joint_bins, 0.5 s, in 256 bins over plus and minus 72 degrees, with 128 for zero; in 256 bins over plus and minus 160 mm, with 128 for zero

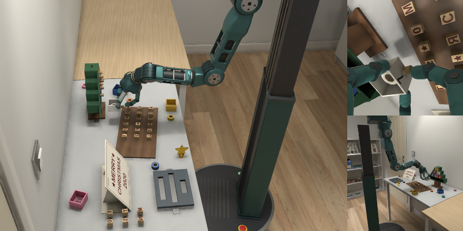R joints -13 9 91 -40 -64 -104, 553 39 116, 37 7 -93, -61 77 -18, 42, tips 0 -35 152, 16 9 148, -30 18 152. Torso joints 783. Base. Camera 243 1410 1228, 4 -76 -64, -100 -9 4

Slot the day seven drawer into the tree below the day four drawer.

129 132 122 127 133 131 47 128 128 128 128 128 128 128 128 128 128 128 128 128
